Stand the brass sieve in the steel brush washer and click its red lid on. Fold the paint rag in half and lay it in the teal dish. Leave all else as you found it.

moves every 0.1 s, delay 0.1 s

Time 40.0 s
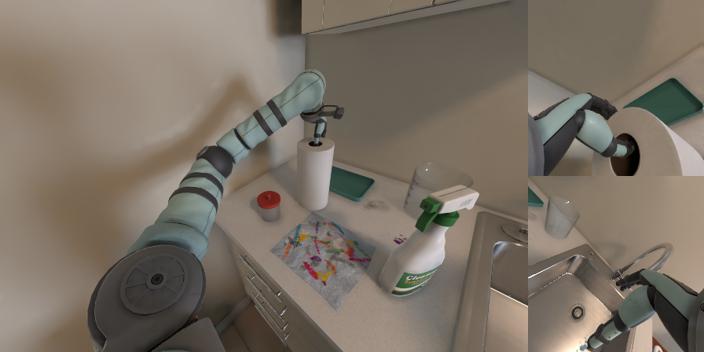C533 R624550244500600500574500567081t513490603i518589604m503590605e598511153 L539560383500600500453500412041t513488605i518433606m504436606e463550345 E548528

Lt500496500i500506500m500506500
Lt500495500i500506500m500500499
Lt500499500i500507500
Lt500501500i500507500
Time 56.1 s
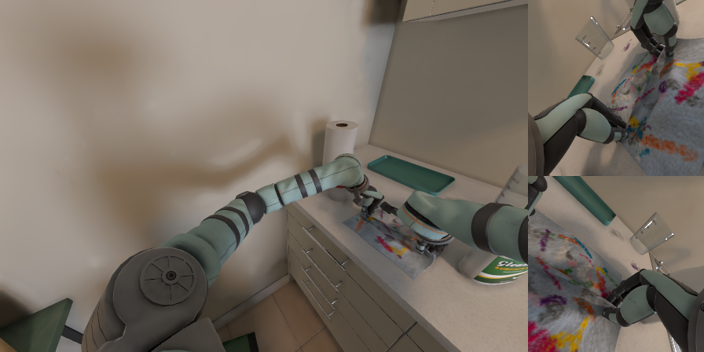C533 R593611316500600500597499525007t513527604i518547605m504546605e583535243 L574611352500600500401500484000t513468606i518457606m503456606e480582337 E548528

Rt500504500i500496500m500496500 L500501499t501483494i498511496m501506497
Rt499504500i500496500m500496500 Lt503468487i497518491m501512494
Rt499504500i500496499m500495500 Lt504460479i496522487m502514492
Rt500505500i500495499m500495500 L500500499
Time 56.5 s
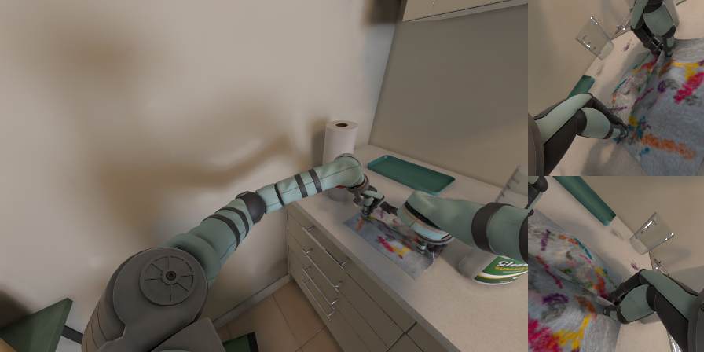C533 R593611316500600500597500525000t513530605i518543606m504542605e583534243 L574611351500600500401500484000t513466606i517461604m505458606e480582337 E548528

Rt500502499i500498499m500499499 Lm500515491
Rt501515495i499490496m500496497
Rt503527488i497482492m501492495
R500502499t504534482i497477488m501489494
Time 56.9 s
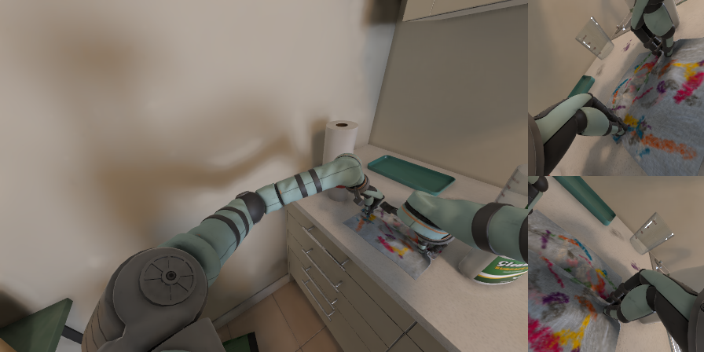C533 R593611316500600500597500525000t513531605i519541605m503540605e583534243 L574610351500600500401500484000t511461605i518462604m503458607e480582337 E548528

hold
Rt504535481i496478487m502490494
L500499499
hold
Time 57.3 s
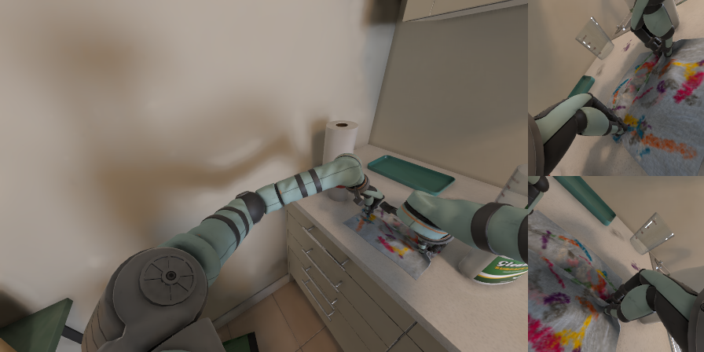C533 R593611316500600500597500525000t513532605i518541605m504538604e583534243 L574610351500600500401500484000t512461605i518461604m503458607e480582337 E548528

R501502498
hold
L500499499
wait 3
Lt506468481m502514491
L500500499t504479490i498511494m501507495
L500501500t502503499i500493500m501492498
Lt501518500i501480501m501485499
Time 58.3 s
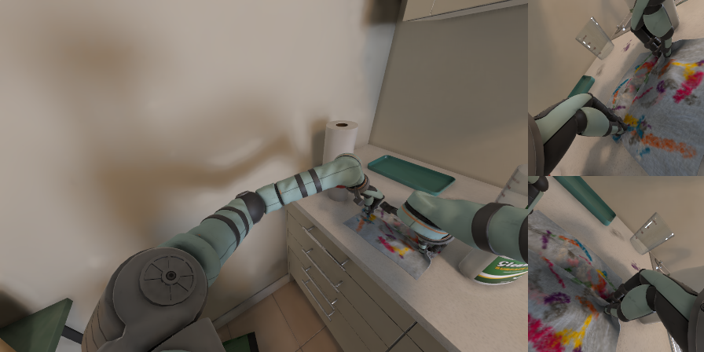C533 R593611316500600500597500525000t513532605i518541605m504538605e583534243 L574610351500600500401500484000t511460604i518459605m502456606e480582337 E548528

Lt502523500i500480501m501483499
Lt502525499i500485500m501484499
Lt501515499i499488499m500491499
Lt500505500i499492499m500496500
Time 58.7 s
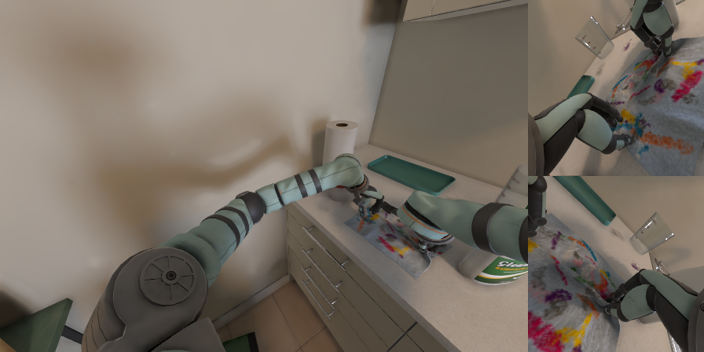C533 R593611316500600500597500525000t513532605i518541605m504538605e583534243 L574611351500600500401500484032t513483604i518441605m504438605e480582337 E548528

Li499493500m500501501
Lt499498501
Lt500491499i500502500m500501499
Lt501483497i500510499m500504499
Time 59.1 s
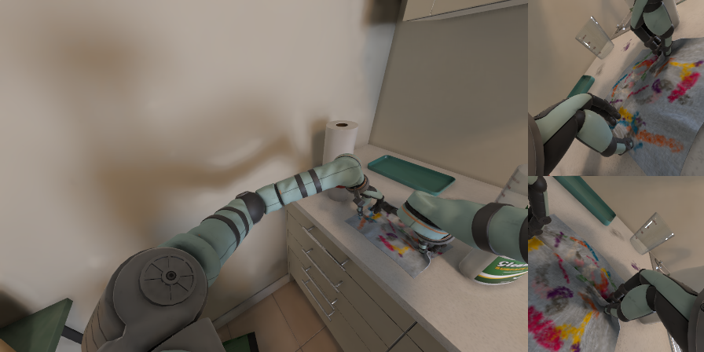C533 R593611316500600500597500525000t513532605i518541605m504538605e583534243 L574611351500600500401500484033t513482604i517435605m504438605e480582337 E548528

L500498499t502476493i500516497m500507497
Lt501482495m500507499
Lt499512503i500495502m500498501
Li500490503
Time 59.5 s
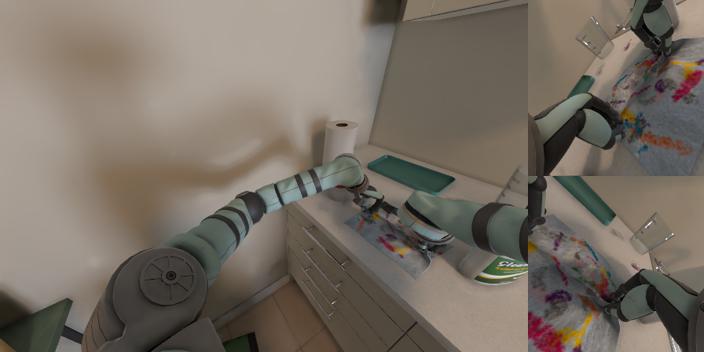C533 R593611316500600500597500525000t513532605i518541605m504538605e583534243 L574611351500600500401500484002t514462599i517450602m504444603e480582337 E548528

L501497499
L501493498
L501490498
L502491496
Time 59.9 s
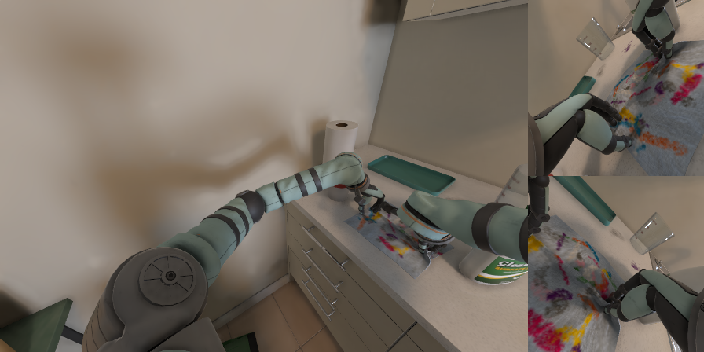C533 R593611316500600500597500525000t513532605i518541605m504538605e583534243 L574608351500600500401500484030t513481605i517439605m503439605e481581337 E548528

L504494494
hold
hold
hold
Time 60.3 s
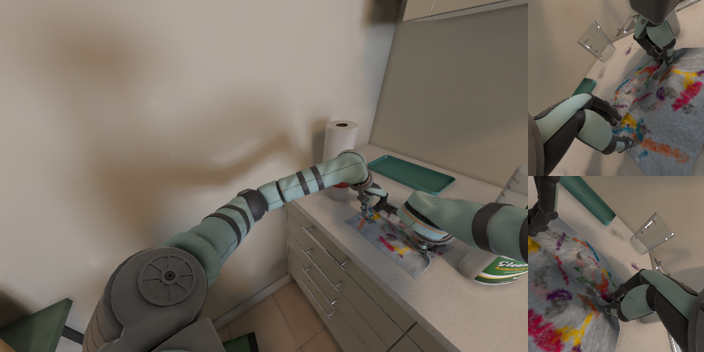C533 R593611316500600500597500525000t513532605i518541605m504538605e583534243 L575607350500600500401500484030t513482605i517439606m503439605e481581337 E548528

hold
L501502498
L501506498
L501508498
L501507498
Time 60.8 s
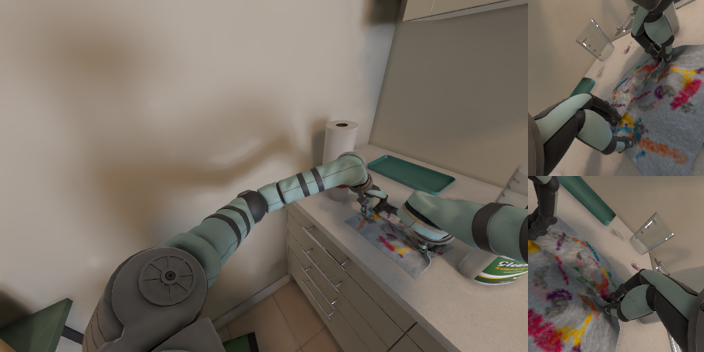C533 R593611316500600500597500525000t513532605i518541605m504538605e583534243 L575610350500600500401500484030t513482605i517439606m503439605e481582337 E548528

L500504499
hold
Lt500501500
hold
Lt500495500i500503500m500503500
Lt500494500i500506500m500505500
L500499500
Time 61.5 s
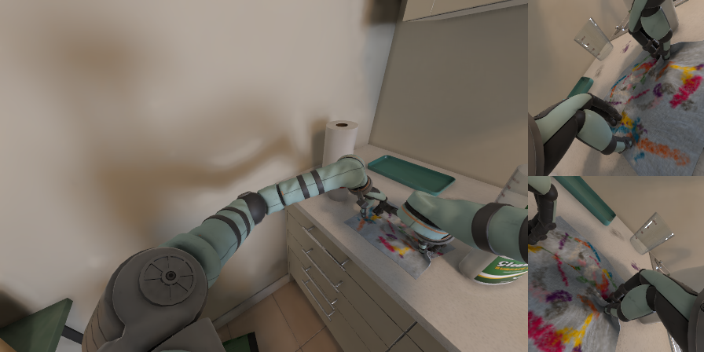C533 R593611316500600500597500525000t513532605i518542605m504538605e583534243 L575611350500600500401500484030t513482605i517439606m503439605e481582336 E548528

L500500500t500494500i500506500m500505500
Lt500495500i500506500m500505500
Lt500495500i500506500m500505500
L500501499t500495500i500506500m500505500
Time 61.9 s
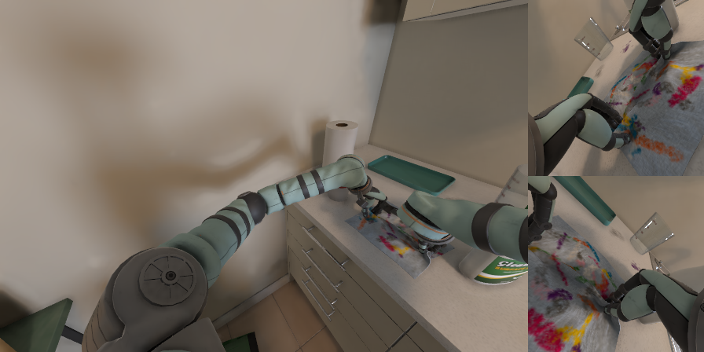C533 R593611316500600500597500525000t513532605i518542605m504538605e583534243 L575611350500600500401500484015t513474605i517447606m504446605e481582337 E548528

Lt500495500i500506500m500505500
Lt500495500i500506500m500505500
Lt500494500i500507500m500505500
Lt500494500i500507499m500505500
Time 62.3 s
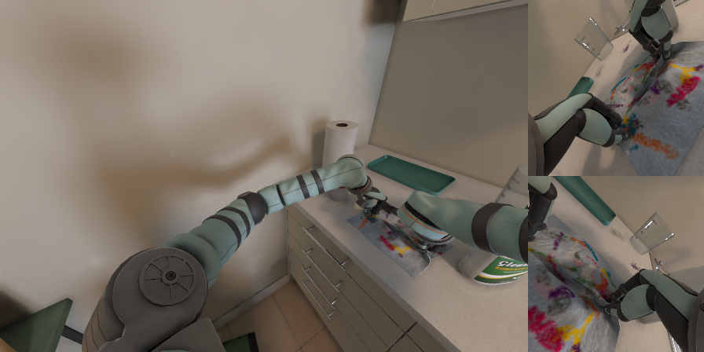C533 R593611316500600500597500525000t513532605i518542605m504538605e583534243 L575611350500600500401500484005t513470605i517453606m504451605e481582337 E548528

Lt500494500i500507499m500505500
Lt500493500i500507498m500506500
L500501499t500498499i500504499m500506500
L500501499m500507499
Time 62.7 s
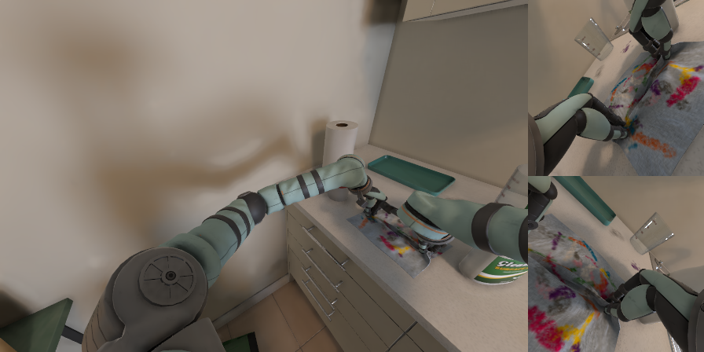C533 R593611316500600500597500525000t513532605i518542605m504538605e583534243 L575611350500600500401500484000t512467606i518456606m503456606e482582337 E548528

Lt501480494i498513495m501507497
Lt503467487i497520490m501509494
Lt505458479i496526485m501512492
hold
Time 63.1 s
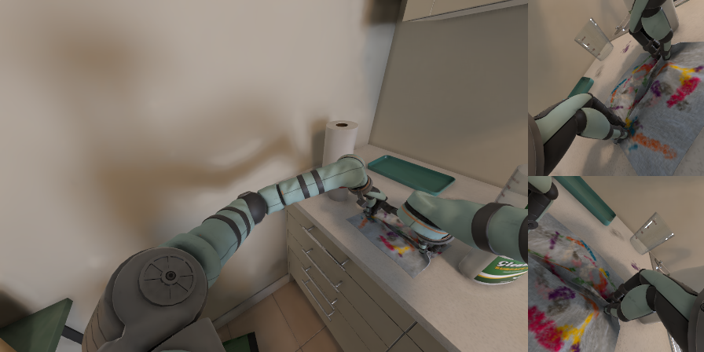C533 R593611316500600500597500525000t513532605i518542605m504538605e583534243 L575611350500600500401500484000t513467606i518456606m504458606e482582337 E548528

hold
R500492499 L501491499i495526485
R501481500 L503480499
R504472502 L506471499
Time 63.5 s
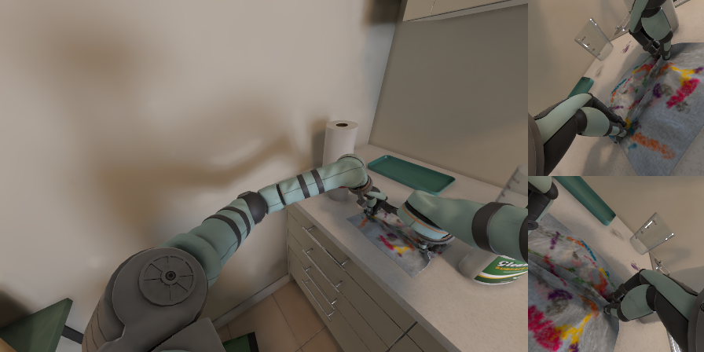C533 R593610316500600500597500525000t513532605i518542605m504538605e583534243 L575609350500600500401500484000t512466606i519457606m504458606e482582337 E548528

R507468503 L509468501
R513468505 L513468504
R517470508 L517471506
R516477507 L516477507
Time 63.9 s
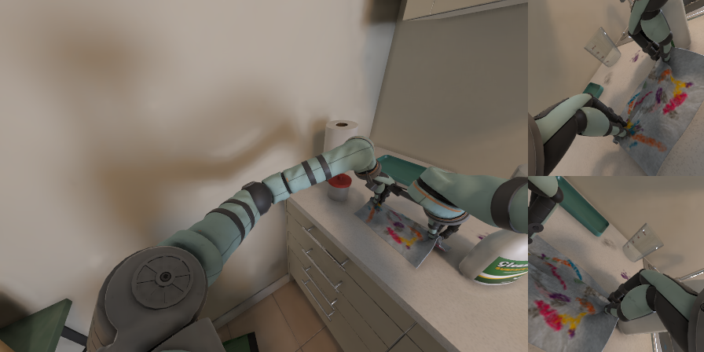C533 R598596319500600500597500525000t513532605i518542605m504538605e581527242 L580595351500600500401500484000t512466606i519457606m504458606e490572337 E548528

R512483505 L512482505
R507489502 L506489503
hold
R499498498 L499498498
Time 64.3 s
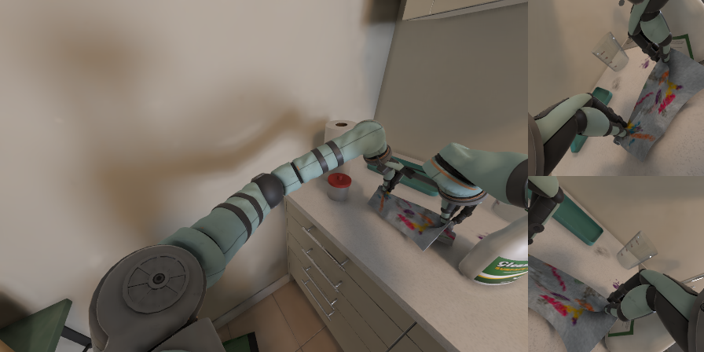C533 R602590321500600500597500525000t513532605i518542605m504538605e580527242 L584590354500600500401500484000t512466606i519457606m504458606e493568336 E548528

hold
hold
hold
hold
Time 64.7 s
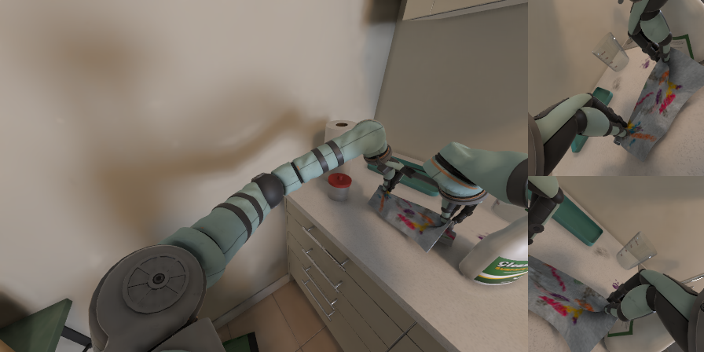C533 R602590321501600500597500525000t513532605i518542605m504538605e581527242 L584589354500600500401500484000t512466606i519457606m504458606e494568336 E548528

R500500498
hold
hold
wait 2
R490503493 L491504493
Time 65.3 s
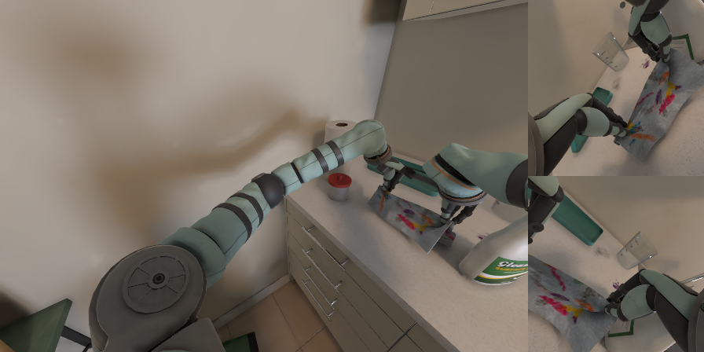C533 R602590321501600500597500525000t513532605i518542605m504538605e581527242 L584589354500600500401500484000t512466606i519457606m504458606e493568336 E548528

R480508487 L480509488
R471507483 L471508484
R465505481 L466506480
R464506479 L463507479
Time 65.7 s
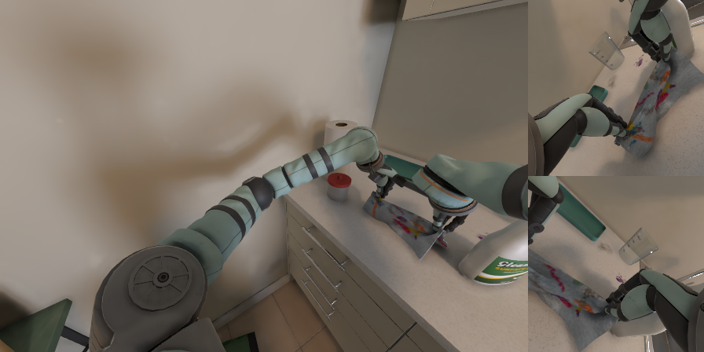C533 R594593317501600500597499525000t513532605i518542605m504538605e581524240 L577593350500600500401500484000t512466606i519457606m504458606e484572338 E548528

R465510479 L464509479
R468514481 L467513480
R471517483 L471516483
R475518485 L475518486
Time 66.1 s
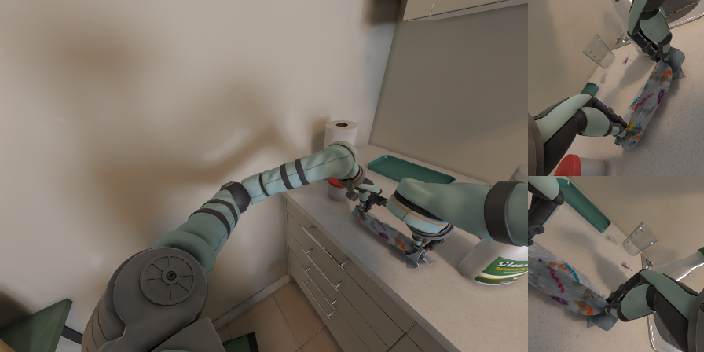C533 R578599308501600500597499525000t513532605i518542605m504538605e579520240 L560599341501600501401501484000t512466606i519457606m504458606e466578341 E548528

R480519487 L479519487
R484518490e499513506 L483518489e484514495
R488515492 L487515492
R493508495 L493509495
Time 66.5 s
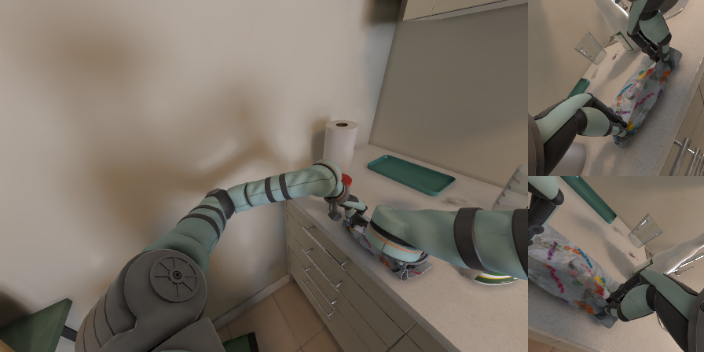C533 R569607303501600500597499525000t513532605i518542605m504538605e578524243 L552607336500600500401500484000t512466606i519457606m504458606e457583339 E548528

R497502497
R500499498
hold
hold
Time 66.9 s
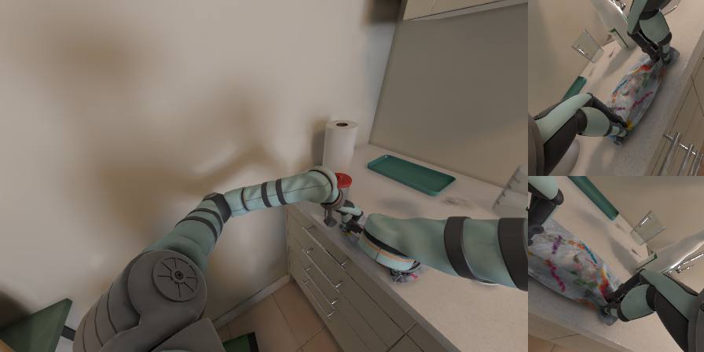C533 R568609303501600500597499525000t513532605i518542605m504538605e577524243 L550609335500600500401500484000t512466606i519457606m504458606e456583339 E548528

hold
hold
R500498499
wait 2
R499499498t504533482i496477487m501490494 L499499498i495525486m501513492
R498499498t502522489i498487493m500498497 Lt503474488i497515492m500505495
R498499498t500500498i499506500m500514501 L498498498t501499498i499496499m500489500
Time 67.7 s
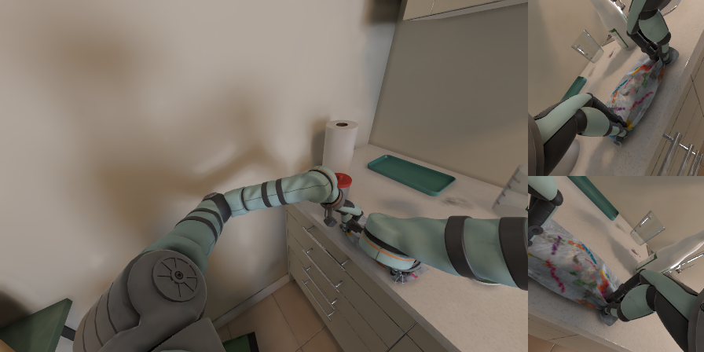C533 R568609303501600500597500525000t513532605i518542605m504538605e577524243 L550609335500600500401500484000t512466606i519457606m503458606e456583339 E548528

R498499498t500485500i500518501m500526502 L497498497t501515499i500482500m501482499
R495497496t500480500i500521499m501522501 L495497495t501521499i499479500m501483500
R492494494t500481501i500520499m501515500 L493494494t501522498i499480499m500485499
R493486495t500491500i500509499m500506499 L493486495t500512499i499491499m500492500
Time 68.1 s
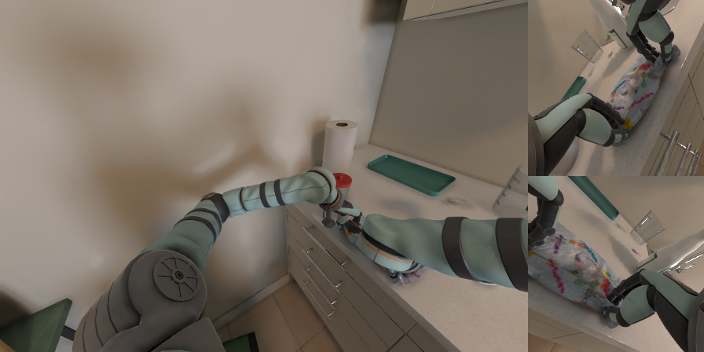C533 R566609302501600500597500525021t513523604i518555606m503558606e577524243 L549609334500600500401500484018t513474605i519444606m504443605e455583339 E548528

R496478496m500502500 L495478497t500504500i500498500m500497500
R498478497 L498477498
R499482498 L500481498
R500489499 L500489498i500501500
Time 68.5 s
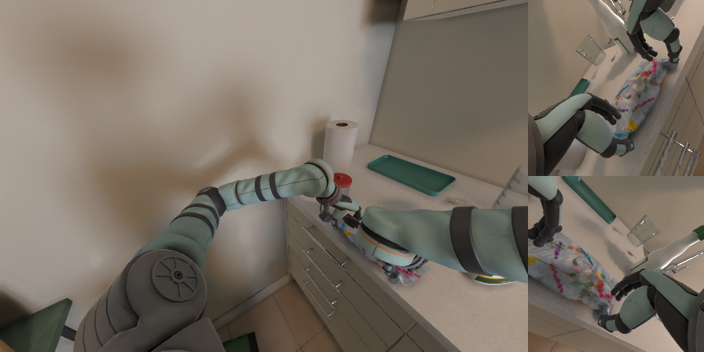C533 R564602301501600500597499525037t513514604i518564605m504564605e576519241 L547602333500600500401500484037t513486604i518435605m504436605e454578341 E548528

hold
R500498499 L500498499
hold
R500498497 L500498498500501500500
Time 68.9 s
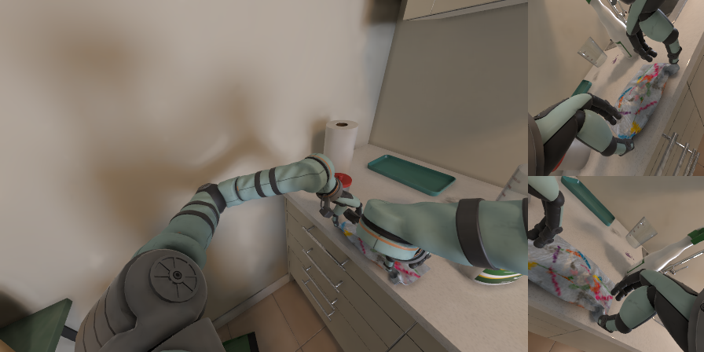C533 R564599301501600500597500525037t513514604i518564605m504564605e576517241 L547599333500600500401500484036t513485605i518436605m504437605e454576341 E548528

R499496490500502500500 L503498495500505500500
R499494483500504500500 L507498491500510500500
R499493479500504500500 L511498488500514500500
R498491477500504500500 L513498486500517500500
